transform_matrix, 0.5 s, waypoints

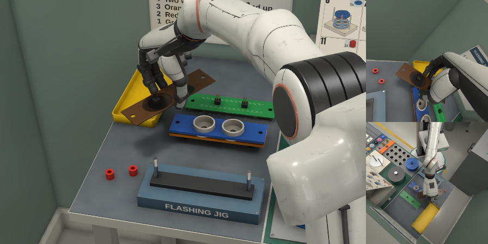R 691 -246 127, -1 -8 -100, 100 -10 0, 53, tips 21 28 176, 33 102 178, 9 102 178, -14 60 80, -31 59 72. Base. Camera -105 412 892, 58 -51 -63, -68 -74 -3
matrix: 0.098 0.995 -0.010 0.691 0.992 -0.098 -0.083 -0.246 -0.084 -0.001 -0.997 0.127; gripper: 0.053; thumb: 0.021 0.028 0.176; index: 0.033 0.102 0.178; middle: 0.009 0.102 0.178; ring: -0.014 0.060 0.080; little: -0.031 0.059 0.072
base: 0.000 0.000 0.000

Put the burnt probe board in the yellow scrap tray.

matrix: -0.369 0.912 0.180 0.815 0.909 0.395 -0.132 -0.298 -0.191 0.115 -0.975 0.089; gripper: 0.038; thumb: 0.022 0.044 0.174; index: 0.033 0.094 0.177; middle: 0.009 0.094 0.176; ring: -0.014 0.060 0.079; little: -0.030 0.059 0.072
